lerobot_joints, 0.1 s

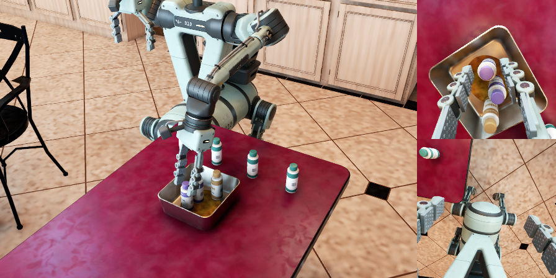R joints 132 10 -99 79 -49 98 -112, 479 46 1044, 0 0 -100, 0 -100 0, 116. L joints -61 141 41 54 131 -67 -18, 731 402 841, 24 -9 -97, -34 -94 0, 44. Torso joints 240. Camera 1372 899 1519, -69 -46 -56, -54 84 -2
{"right_j1.pos": 132.1, "right_j2.pos": 10.4, "right_j3.pos": -98.8, "right_j4.pos": 78.5, "right_j5.pos": -49.3, "right_j6.pos": 97.9, "right_j7.pos": -112.3, "right_grip.pos": 100, "left_j1.pos": -61.4, "left_j2.pos": 141.5, "left_j3.pos": 41.0, "left_j4.pos": 53.8, "left_j5.pos": 130.6, "left_j6.pos": -66.7, "left_j7.pos": -18.4, "left_grip.pos": 38, "t1.pos": 239.6}

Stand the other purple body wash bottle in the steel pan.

{"right_j1.pos": 132.1, "right_j2.pos": 10.5, "right_j3.pos": -98.8, "right_j4.pos": 78.5, "right_j5.pos": -49.3, "right_j6.pos": 97.9, "right_j7.pos": -112.3, "right_grip.pos": 100, "left_j1.pos": -58.5, "left_j2.pos": 142.2, "left_j3.pos": 41.6, "left_j4.pos": 52.0, "left_j5.pos": 130.8, "left_j6.pos": -71.1, "left_j7.pos": -18.6, "left_grip.pos": 38, "t1.pos": 239.6}
